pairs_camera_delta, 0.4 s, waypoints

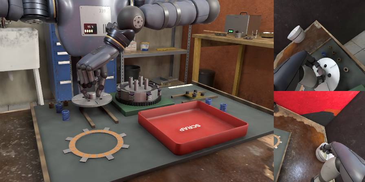R -341 -190 469, -2 95 31, 1 31 -95, 96, tips 15 -12 123, 21 106 124, 4 106 125, -13 107 122, -28 104 102. L -123 5 637, -4 95 30, 89 -10 45, 7, tips 15 -31 124, 15 -61 126, 7 -45 63, -10 -43 56, -22 -42 51. Camera 268, 2 -95 -31

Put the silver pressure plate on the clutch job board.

R: position x=+0 y=+0 z=+0 | L: position x=-1 y=+22 z=+7 rotation rx=-0.1 ry=+0.0 rz=+0.0 grip=-7 thumb thumb_x=+2 thumb_y=-19 thumb_z=-6 index index_x=+3 index_y=+18 index_z=-6 middle middle_x=+0 middle_y=+0 middle_z=+0 ring ring_x=+0 ring_y=+0 ring_z=+0 little little_x=+1 little_y=+1 little_z=+0
